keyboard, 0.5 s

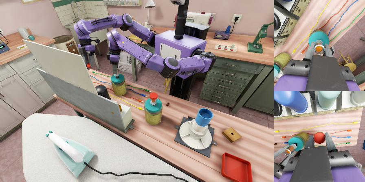R -344 410 710, -10 97 -20, -89 0 45, 40. L -177 454 685, -18 98 0, 1 0 100, 33. Camera 1508, -5 69 72, 100 8 0

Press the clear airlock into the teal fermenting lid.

R> x10 L> f7 z15
